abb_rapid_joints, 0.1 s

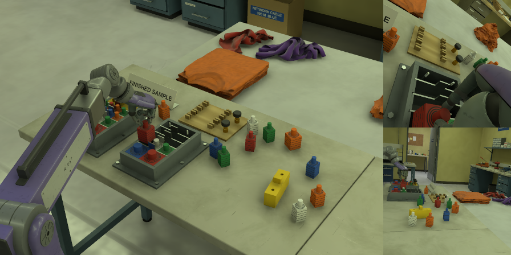R joints -45 95 77 -28 -70 51, 552 407 137, 0 -1 -100, 100 -4 0, 0, tips 15 36 121, 15 64 122, 7 33 70, -8 28 65, -17 31 56. Torso joints 652. Base. Camera -2 -914 1115, 39 72 -58, 87 -50 -3
MoveAbsJ [-45.4,94.7,77.2,-28.4,-70.2,51.2], vmax, fine, tool0;
g_MoveTo 0.0;
Set_thumb [14.8,35.9,121.2];
Set_index [15.5,64.3,122.2];
Set_middle [6.9,32.9,70.2];
Set_ring [-8.1,28.4,64.6];
Set_little [-16.7,31.3,56.2];
Set_torso [652.4];
Set_base [0.0,0.0,0.0];

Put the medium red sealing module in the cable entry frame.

MoveAbsJ [-45.3,94.7,79.5,-28.3,-70.6,52.8], vmax, fine, tool0;
Set_thumb [16.2,42.9,119.0];
Set_index [16.6,57.5,121.0];
Set_middle [6.8,32.5,70.6];
Set_ring [-8.4,28.5,63.4];
Set_little [-16.1,31.3,57.2];
Set_base [0.0,0.2,0.0];
